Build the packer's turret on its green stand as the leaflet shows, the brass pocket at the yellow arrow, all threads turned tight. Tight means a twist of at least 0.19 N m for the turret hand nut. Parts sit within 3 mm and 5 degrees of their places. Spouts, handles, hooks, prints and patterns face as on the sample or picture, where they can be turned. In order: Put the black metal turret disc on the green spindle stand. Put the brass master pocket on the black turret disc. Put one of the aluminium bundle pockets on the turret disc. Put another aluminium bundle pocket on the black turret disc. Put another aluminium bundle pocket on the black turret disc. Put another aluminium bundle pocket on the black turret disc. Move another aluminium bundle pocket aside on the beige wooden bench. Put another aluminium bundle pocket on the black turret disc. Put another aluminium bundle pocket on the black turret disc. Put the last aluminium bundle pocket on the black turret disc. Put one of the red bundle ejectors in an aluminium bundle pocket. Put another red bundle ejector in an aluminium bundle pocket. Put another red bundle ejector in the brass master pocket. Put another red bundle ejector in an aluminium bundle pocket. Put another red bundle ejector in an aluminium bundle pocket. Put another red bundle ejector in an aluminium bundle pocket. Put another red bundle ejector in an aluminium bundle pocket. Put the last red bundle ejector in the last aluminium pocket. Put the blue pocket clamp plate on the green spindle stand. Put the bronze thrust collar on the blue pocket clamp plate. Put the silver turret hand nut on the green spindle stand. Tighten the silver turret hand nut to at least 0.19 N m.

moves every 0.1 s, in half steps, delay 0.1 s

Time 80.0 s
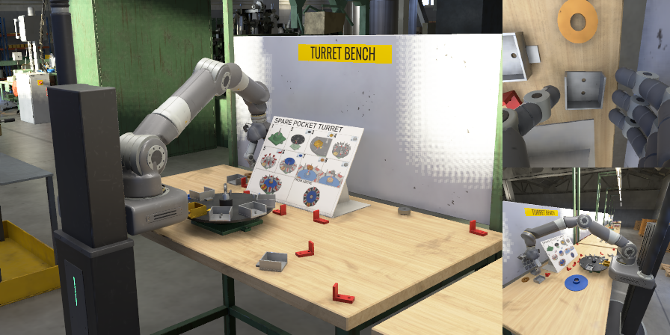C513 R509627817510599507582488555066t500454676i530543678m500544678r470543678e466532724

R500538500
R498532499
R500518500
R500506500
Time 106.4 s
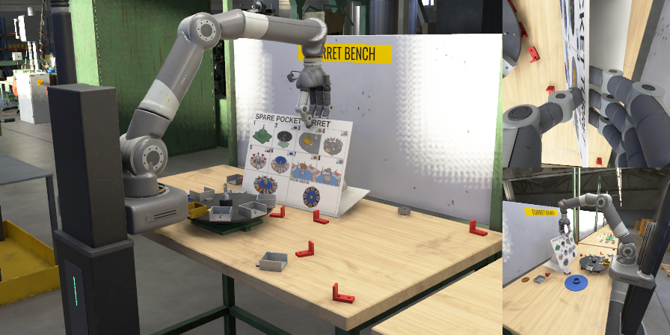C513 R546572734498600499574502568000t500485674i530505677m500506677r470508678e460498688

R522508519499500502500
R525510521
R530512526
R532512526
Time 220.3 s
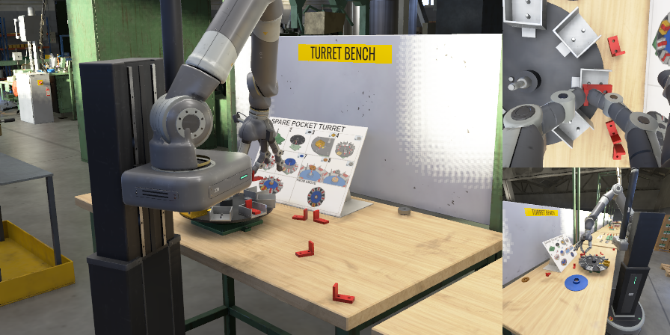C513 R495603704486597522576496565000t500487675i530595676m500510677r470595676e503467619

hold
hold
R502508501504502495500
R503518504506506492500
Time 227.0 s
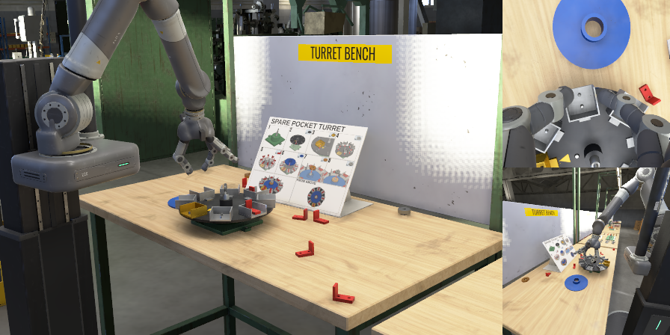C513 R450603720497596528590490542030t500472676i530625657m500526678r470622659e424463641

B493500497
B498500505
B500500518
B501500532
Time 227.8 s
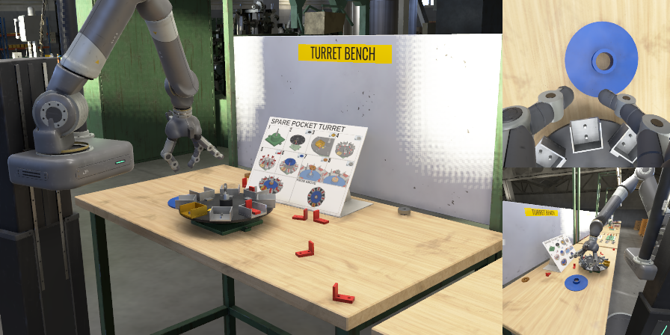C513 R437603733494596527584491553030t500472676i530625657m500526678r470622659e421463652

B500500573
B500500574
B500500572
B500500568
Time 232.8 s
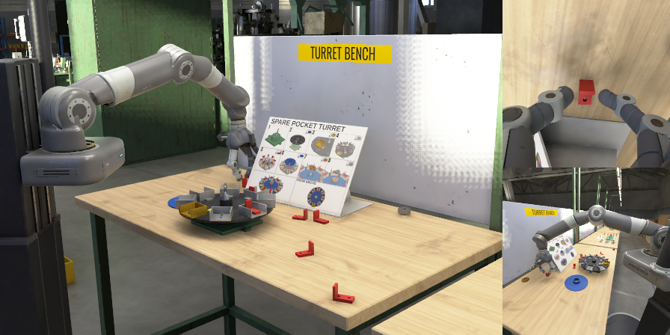C513 R488630795507600498562497578030t500472676i530625657m500526678r470622659e438521717

R500510500
hold
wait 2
Rt500504500m500496500r500502498
hold
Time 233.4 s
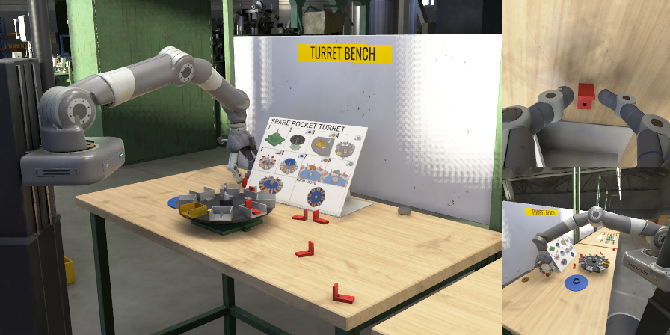C513 R488632795508600498562497578030t500472676i530625657m500526678r470622659e438523718

Rt500504500m500496500
Rt500504500m500496500r500503497
Rt500504500m500496500
Rt500504500m500496500
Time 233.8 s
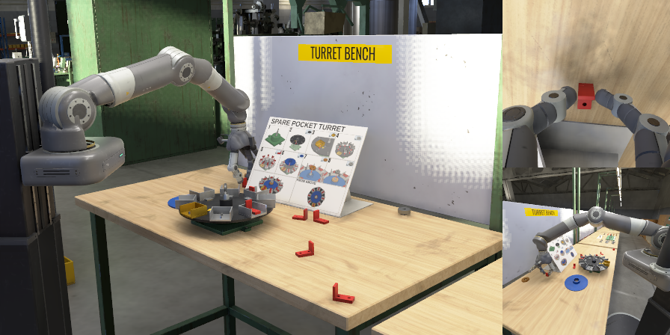C513 R488632795508600498562497578022t500476676i530625657m500521678r470621660e438523718

Rt500502500m500496499
Rt500508497i500497503m500486495r500501499
Rt500514494i500493506m500477490r500497503
Rt500516493i500491508m500476489r500493505
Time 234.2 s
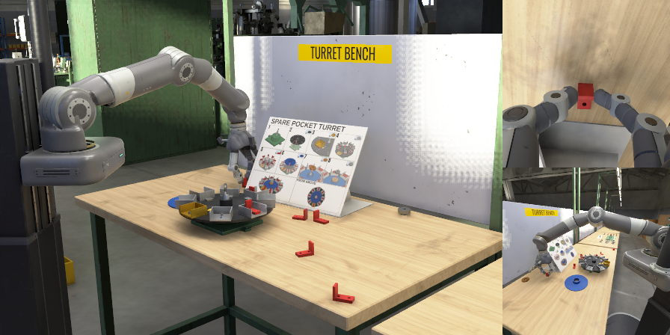C513 R488632795508600498562497578017t500478676i530623658m500519678r470620661e438523718

R500498500t500517493i500492506m500475489r500492506
R500486500i500492506r500492506e505496494
R498470499t500516494i500493505r500492505
R486454491500502500500
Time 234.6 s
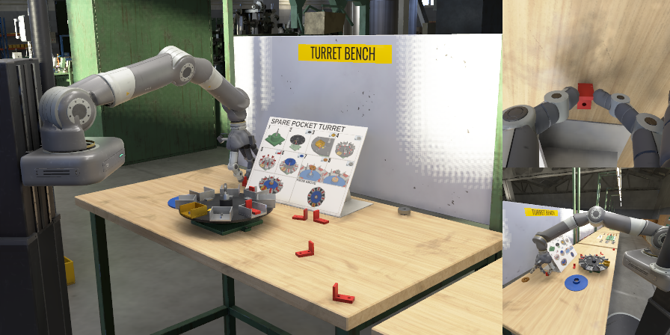C513 R488630795508600498562497578016t500479675i530609669m500518677r470611668e439523717

R468444484500506500500
R440450473500516500500i500501499r500494503
R416462462499524502500r500493504
R405476454499528502500
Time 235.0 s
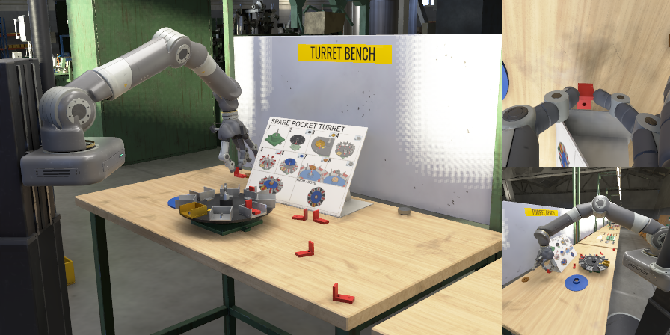C513 R479619791508600498569496573016t500479675i530605672m500518677r470603672e437509713

R405484448500532500500r500495502
R411486437499534502500
R419484428497536501500r500497501
R432486420497536501500
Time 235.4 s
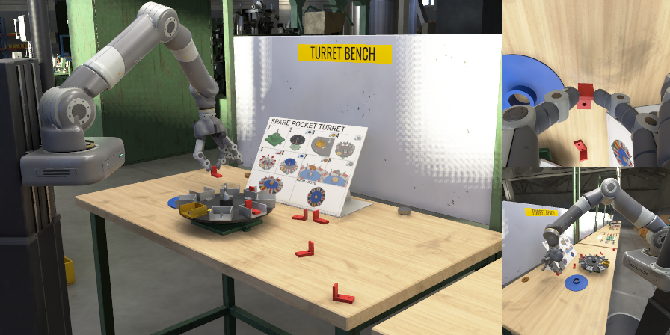C513 R459616778507600496584496554016t500479675i530603674m500518677r470597675e429490706

R440486418499538502500
R451486414499538502500
R459486411499538502500
R463486411497538501500
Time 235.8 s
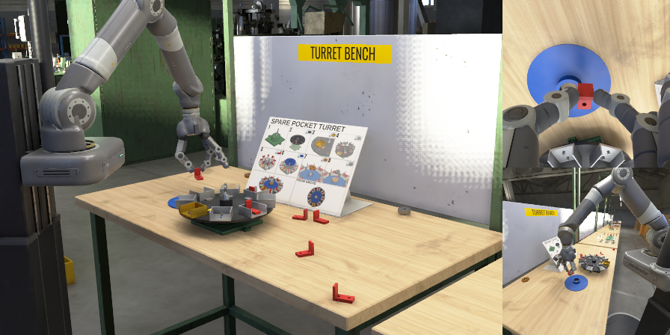C513 R446613760506600495596496527016t500479675i530603674m500518677r470596676e420476698

R468486411497536501500
R472486411499536502500
R476486411499538502500
R480486408497538501500
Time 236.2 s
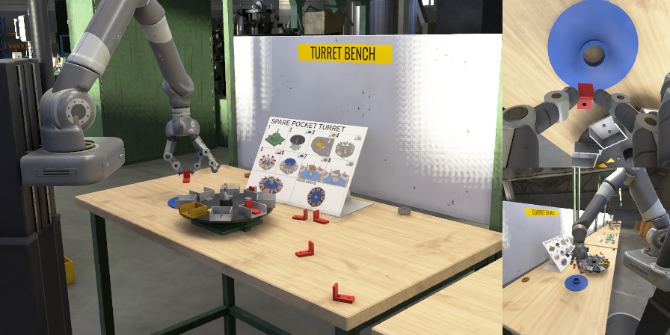C513 R440609740504600493600496499016t500479675i530603674m500518677r470596676e412465688

R483486407497536501500
R487484407497536501500
R492484403498538499500
R500486400500538500500
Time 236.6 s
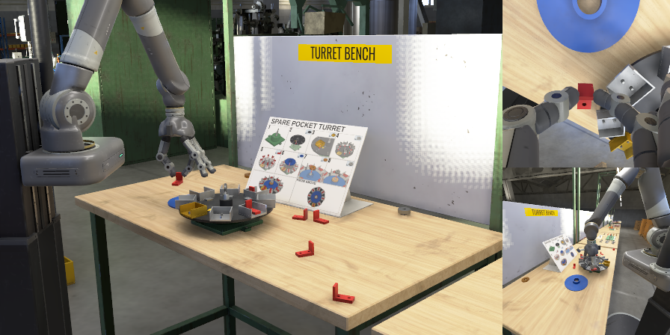C513 R436606719502600491595496471016t500479675i530603674m500518677r470596676e405458678

R508486395499538502500
R521486397497536501500
R534488398497534501500
R547490403497532501500
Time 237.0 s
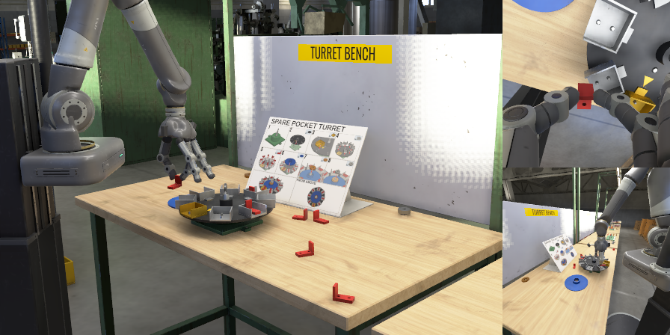C513 R439603697499600491583496445016t500479675i530603674m500518677r470596676e398453666

R557494405497532501500
R559504415498528499500
R552516425498522499500
R536534449498514499500
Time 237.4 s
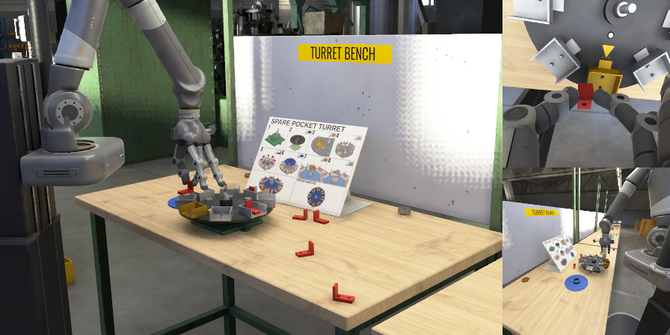C513 R451603677497600492569496427016t500479675i530603674m500518677r470596676e400453660

R519548474498508499500
R506544492
R501530498e530512503
R499514502
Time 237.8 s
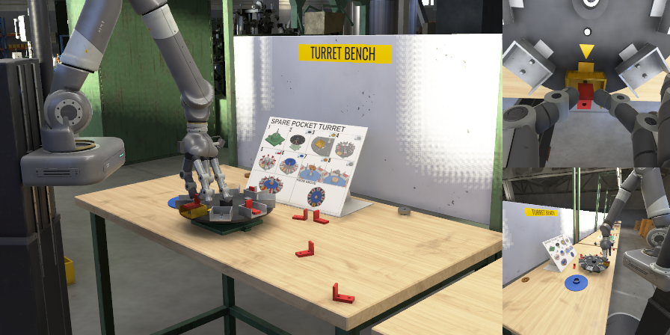C513 R454612671496600491565496424016t500479675i530603674m500518677r470596676e411457662

R500504500
hold
hold
hold
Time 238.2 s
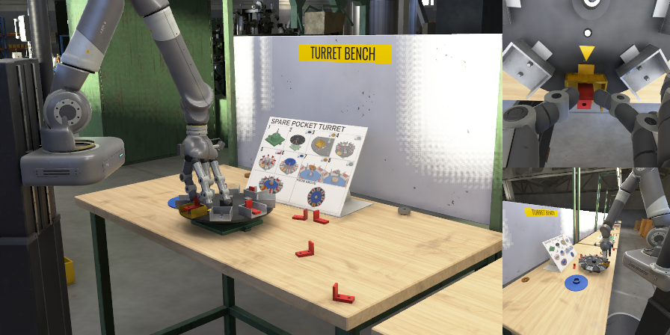C513 R454613672496600491565495424016t500479675i530603674m500518677r470596676e413458661

hold
hold
R502500501
hold
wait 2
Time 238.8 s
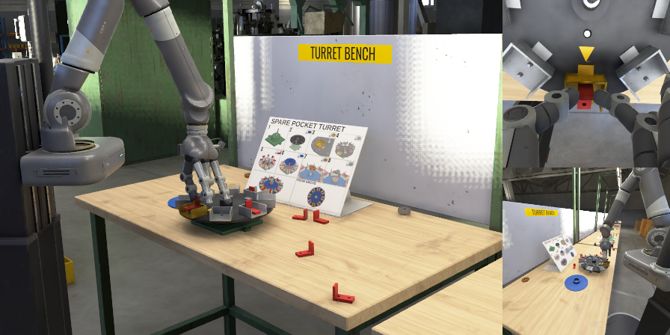C513 R455613672496600491565495424016t500479675i530603674m500518677r470596676e413458661

hold
R500502500
R500504500499500502500
R501506498
R501510498
R498512499
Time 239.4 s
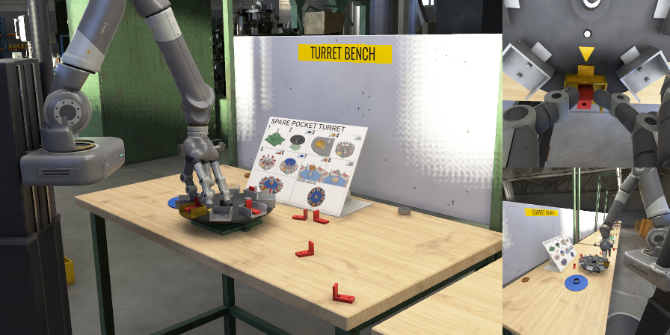C513 R455614672496599491565496424016t500479675i530603674m500518677r470596676e414458662

R500510500
R500506500
hold
hold
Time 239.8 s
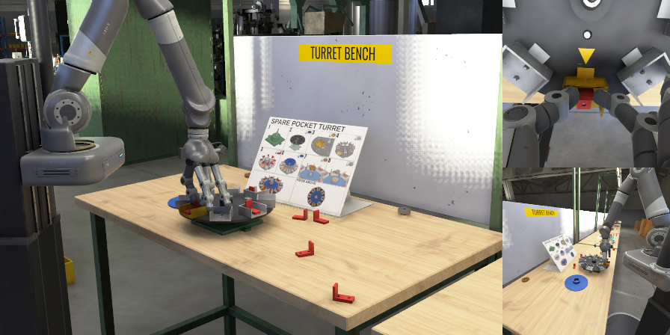C513 R455616671496599491565496424016t500479675i530603674m500518677r470596676e416459662

Rt500509497i500503498m500485495
R500498500t500501500i500501500m500498500
Rt500499500m500501500
R500498500t500497500m500502500
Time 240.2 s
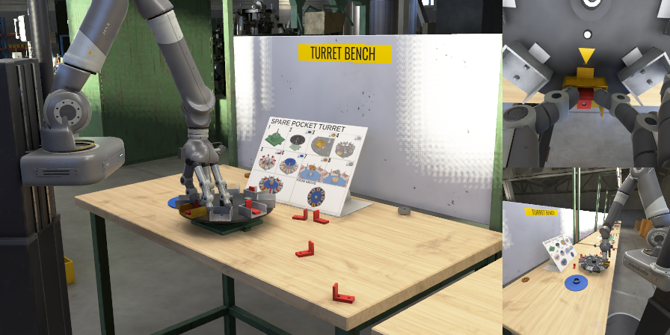C513 R455616671496599491565496424017t500479675i530602674m500519678r470596676e415459662

R500498500t500496500i500500501m500503499
R500494500t500494500i500505497m500504499r500507497
R499484502t500493500i500513491r500516491
R500472500t500494500i500512492m500503500r500519489
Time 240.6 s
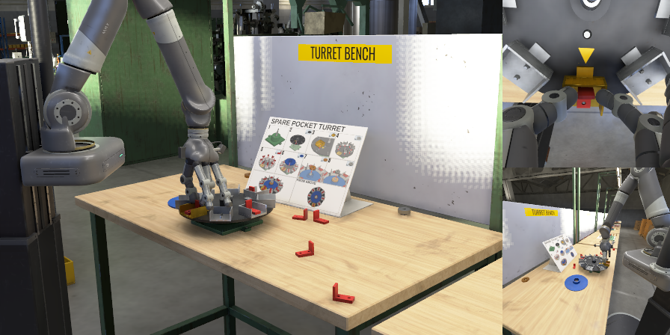C513 R455615671496599491565496424024t500476675i530604673m500523678r470597675e415459662

R510454498t500498501i500510493r500516489
R526444497500504500500i500509493r500513490
R559460493500516500500r500509493
R592482489502528501500t500501500i500505496r500506495
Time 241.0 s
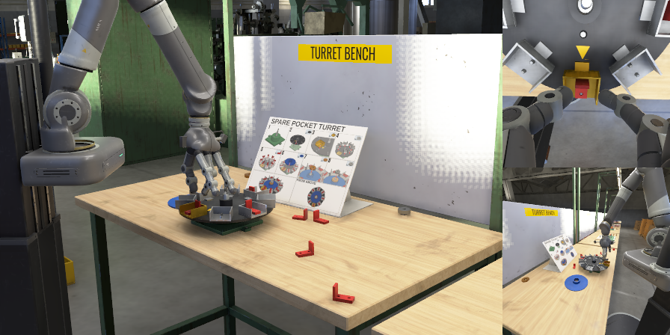C513 R457606671496599491564495423031t500471676i530617663m500526678r470618662e408455659

R607502490502534501500i500505496
R605512493500536500500r500501499
R596512500501538498500r500502498
R590512506501538498500
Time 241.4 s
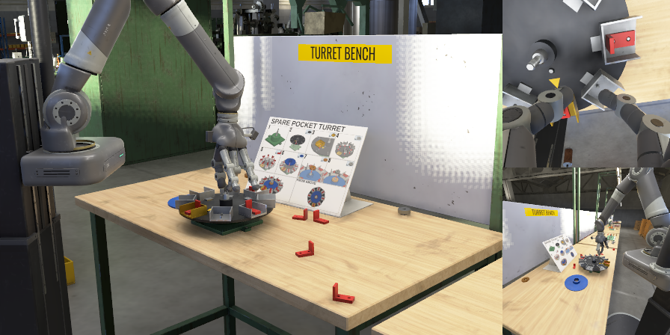C513 R478605669493599493544496410031t500471676i530623658m500526678r470623659e420461660

R588512511501536498500
R585512517499536497500r500503497
R582512519499538497500
R579512525501538498500
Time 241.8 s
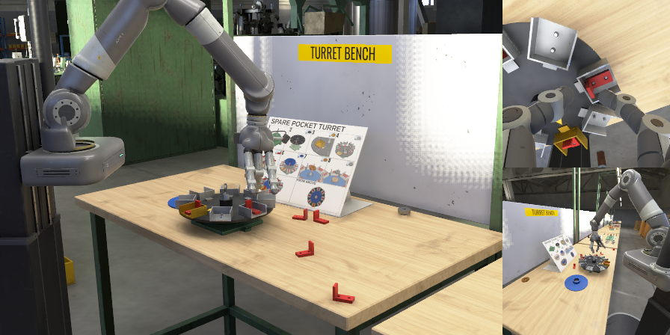C513 R498607672492600495516496401031t500472676i530624657m500526678r470622659e433470664

R581512530502536496500
R580512537502536496500
R579512543501536498500
R578516549499536497500
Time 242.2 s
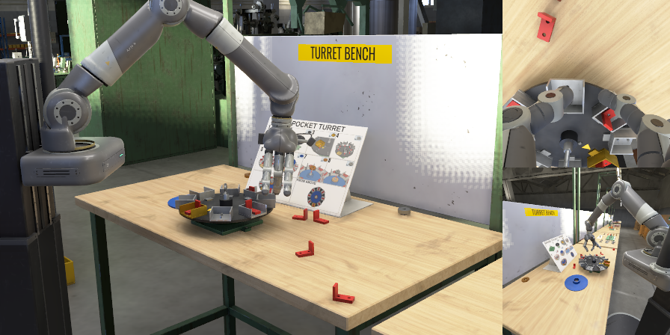C513 R516610679491600498487497401031t500472676i530624657m500526678r470622659e444482669

R574526549499534497500
R565538545501530498500
R547548532502524496500
R530552517502518496500
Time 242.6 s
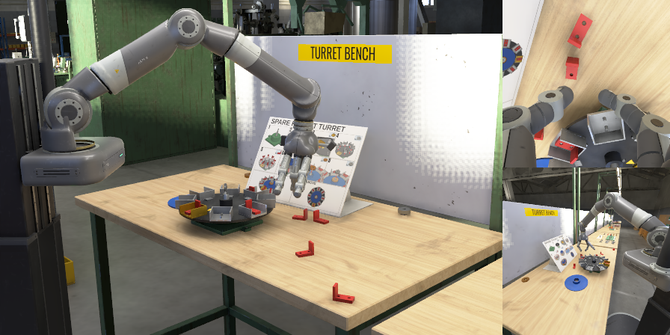C513 R532616689491600499462496407031t500472676i530624657m500526678r470622659e453498676

R513544506501510498500
R504530502501504498500
R500514500
R499504497
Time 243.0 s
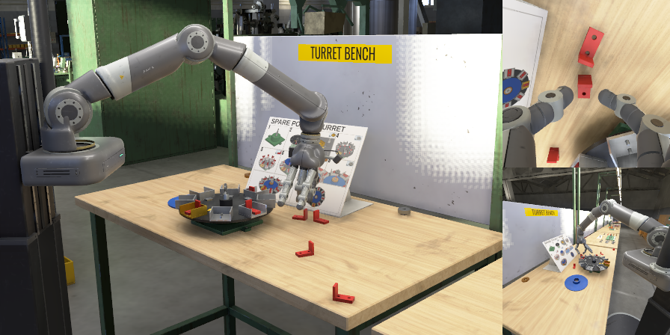C513 R536625692492600501454497411031t500472676i530624657m500526678r470622659e457506677

hold
R500500500
R500502500
R500516500e505508494
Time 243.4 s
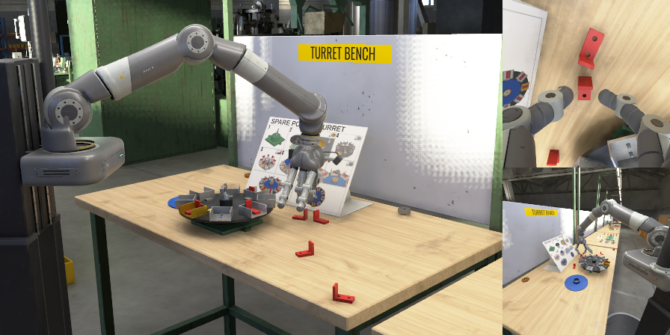C513 R536626692492600501454497411031t500472676i530624657m500526678r470622659e457506677

R500528500
R501528498
R500520500
hold
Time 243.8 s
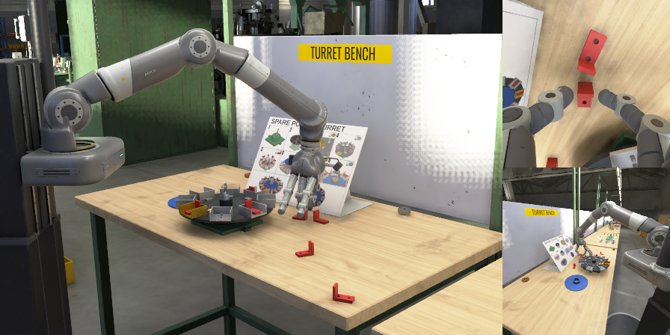C513 R536631691492600501454497411031t500472676i530624657m500526678r470622659e459509677

R500502500
hold
R500500500
Rt500505500m500497501r500502498
Rm500496501
Rt500505500m500495500
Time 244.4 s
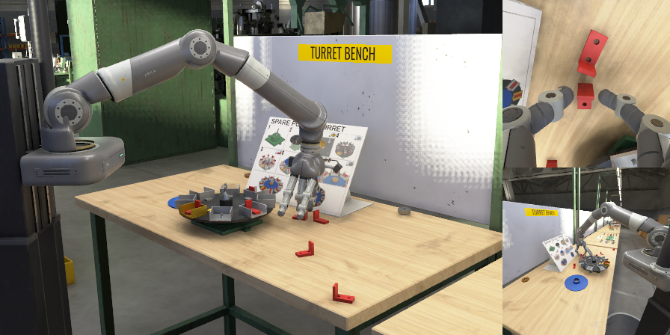C513 R536632692492600501454497411030t500472676i530624657m500525678r470622659e459510677

Rt500505500m500494500r500503497
Rt500505500m500494500
Rt500502500m500498500
Rt500506498i500498502m500490496r500502498
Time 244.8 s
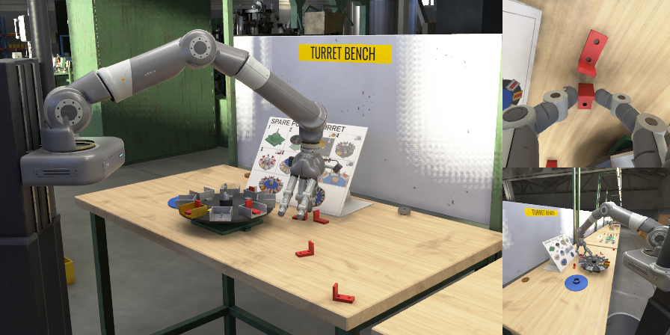C513 R536632692492600501454497411019t500478676i530624657m500520679r470621661e459510677

Rt500512495i500494505m500481491r500499501
R500498500t500517493i500493506m500474488r500495504
R500488500t500517493i500492506r500493505
R500474500t500517493i500492506m500475489r500493506
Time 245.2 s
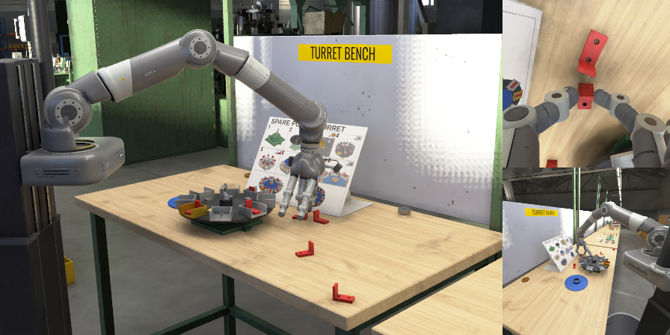C513 R536631692492600501454497411016t500479676i530619662m500518678r470617664e459510677

R498454499i500492506r500492505
R493438501500498500500i500492505r500493505
R484420506500496500500i500492505r500497502
R471414510499492502500i500492505
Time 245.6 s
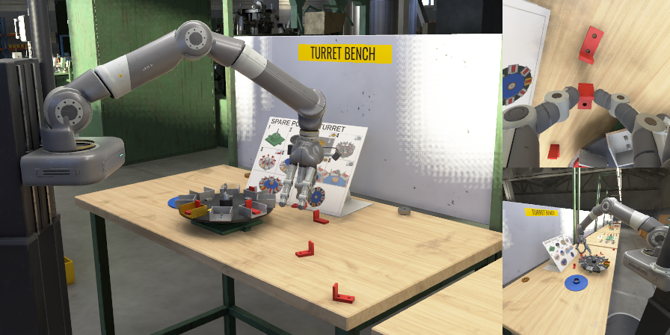C513 R535620692493600501455498411016t500479675i530608669m500518678r470605672e456503677

R447426519499490502500i500492505r500503498
R425446526499490502500
R411466528499490502500
R402482528499488502500
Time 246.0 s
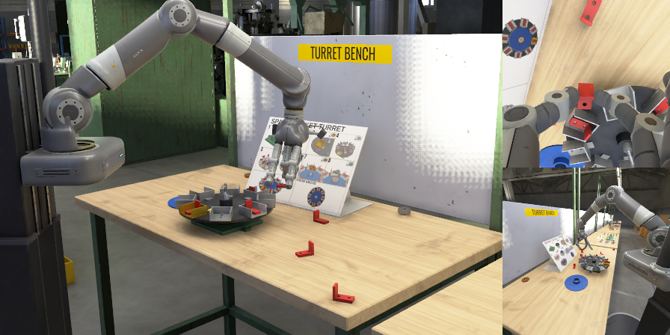C513 R522606696493600500461498408016t500479675i530600675m500518678r470606672e446488678

R398490522499486502500
R396490517499486502500
R395488509499486502500e443448488
R396488503498486504500
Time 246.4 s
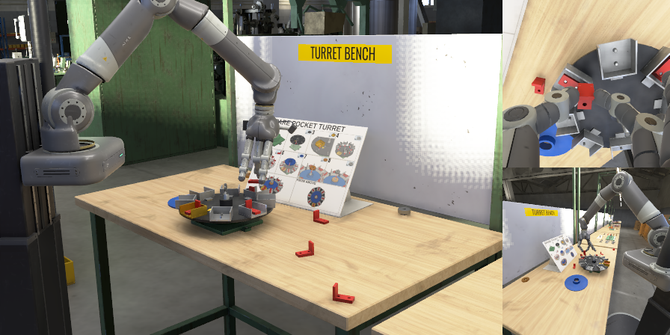C513 R500603701493600499471497404016t500479675i530599675m500518678r470606672e432474679

R398490495498488504500
R397490492501488503500
R398488486501488503500
R400490478499488502500
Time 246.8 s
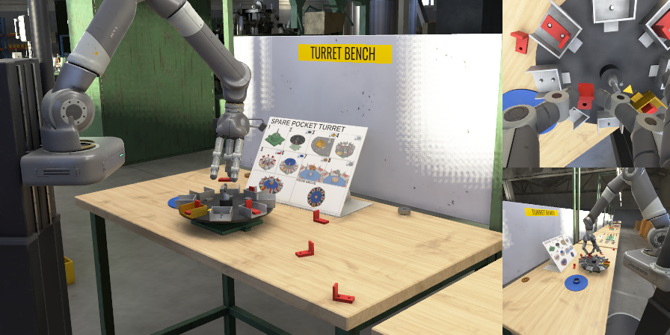C513 R477601700492600499480497402016t500479675i530599675m500518678r470606672e419464675

R402494473499488502500
R405498467499488502500
R417516469499492502500
R436536476499494502500
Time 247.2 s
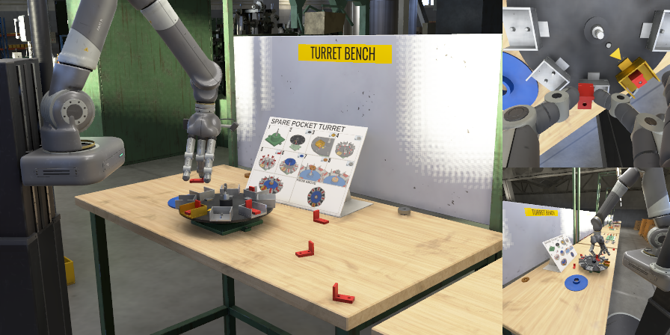C513 R456600693492600498489497401016t500479675i530599675m500518678r470606672e405456669

R464550487
R485552495499498502500
R496542498
R500528500
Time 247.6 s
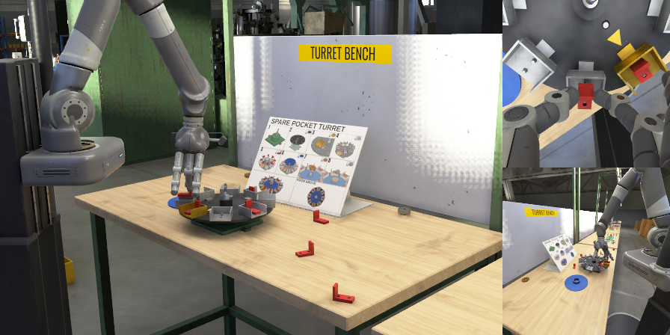C513 R448611691491600497491496400016t500479675i530599675m500518678r470606672e407457670

R501512498
hold
hold
R500500500
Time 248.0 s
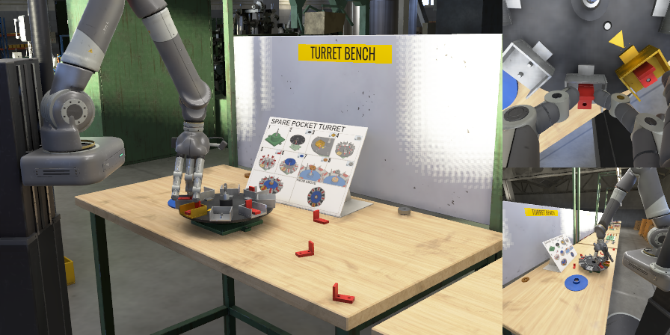C513 R449613691491600497491496400016t500479675i530599675m500518678r470606672e410458672

hold
hold
R500502500502498501500
R500506500
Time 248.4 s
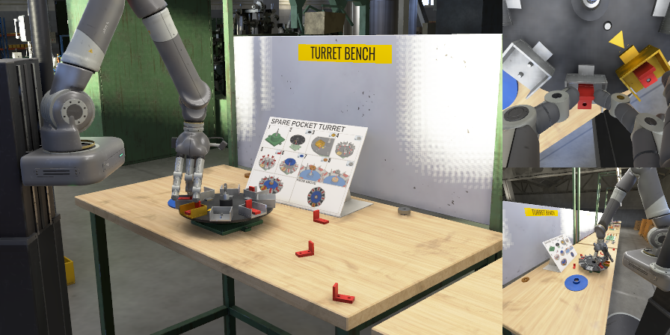C513 R449613691491600497492496400016t500479675i530599675m500518678r470606672e410458672

R500508500
R500510500
R500510500
R500508500
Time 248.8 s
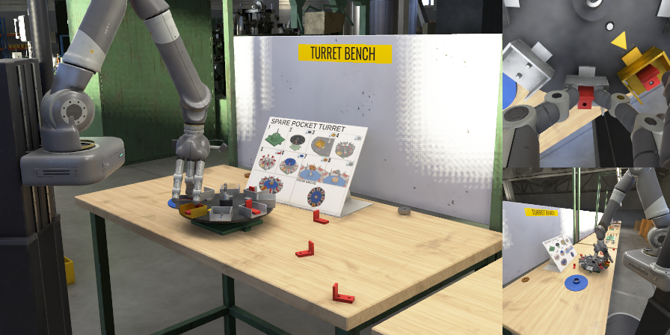C513 R449615691491600498492497400016t500479675i530599675m500518678r470606672e412459672

R500504500
hold
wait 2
Rt500513495m500479492r500502499
R500500500t500505498m500492497r500501500
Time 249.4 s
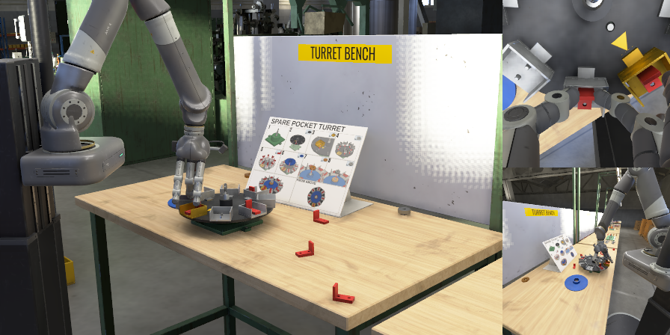C513 R449616691491600498492497400016t500480675i530599675m500519678r470606672e413460673

R500498500t500499500m500501500
Rt500498500m500501500r500499501
R500496500t500497500m500502500
R500494500t500495500m500503499
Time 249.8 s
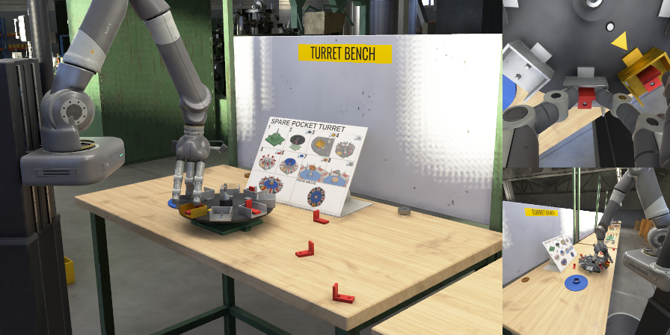C513 R449616691491600498492497400020t500478675i530599675m500521678r470606672e412460672

R500486500t500494500i500511493m500505499r500509494
R501472498t500494500i500514491m500504500r500510493
R506456492t500497500i500515490
R514448480500502500500i500515489r500506496
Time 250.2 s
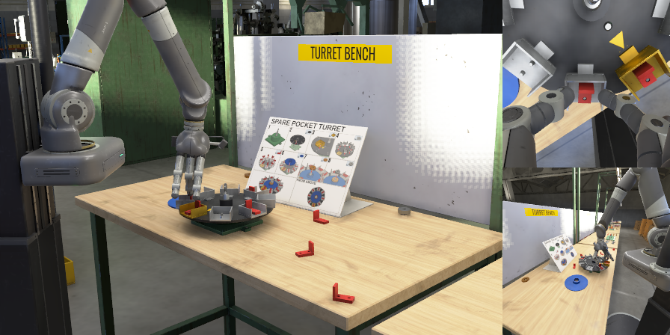C513 R449611690491600498492497400030t500472675i530610668m500526678r470613667e410458671

R534460457500506500500i500512491r500505496
R552478434499512497500r500506495
R565496420499516497500i500503497r500508493
R568506419499516497500
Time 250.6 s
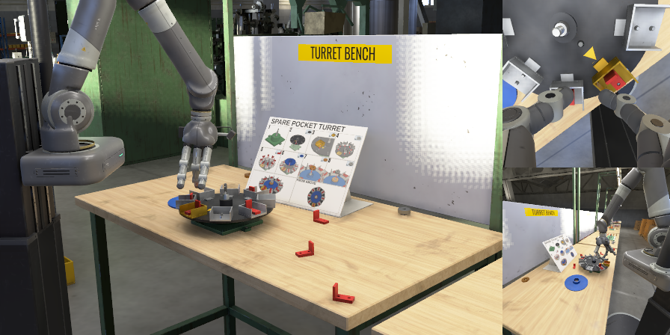C513 R457604680493600498486497401031t500472675i530623658m500526678r470619662e405455665

R571512423499518497500i500503497
R576514430498518495500
R584514441498520495500
R590516452498520495500
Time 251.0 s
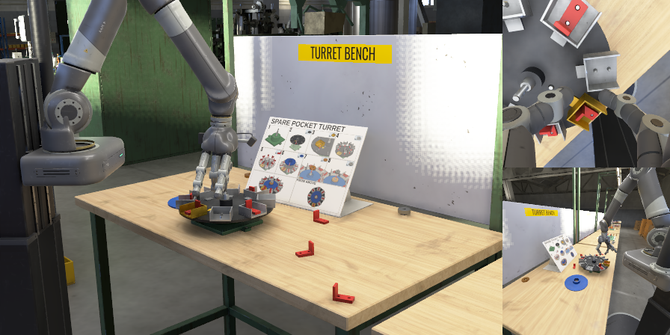C513 R474606663494600499473497404031t500472675i530622659m500526678r470624657e415459662

R596518467498522495500
R601518480496522494500
R603516494496522494500
R603516508498522495500e558548513
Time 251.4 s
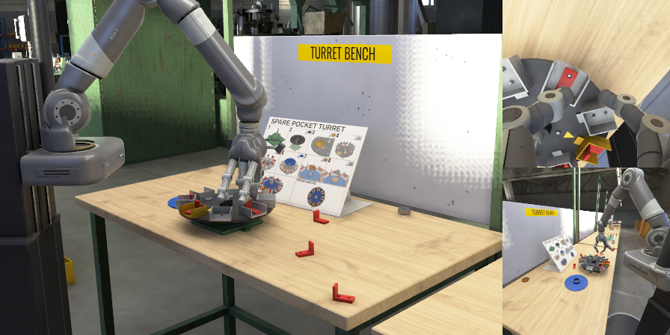C513 R495610657497600498457497410031t500472675i530622659m500526678r470624657e429467663

R600518522498522495500e555552520
R595518533496522494500e549554528
R590516548496520494500e543554536
R586514561498518495500
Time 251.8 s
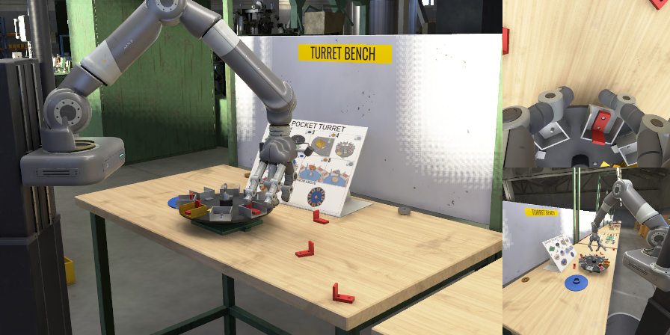C513 R517614662499600496442496419031t500472675i530622659m500526678r470624657e441479667

R579514571498518495500
R571514574498518495500
R563516573498516495500
R556522563498512495500
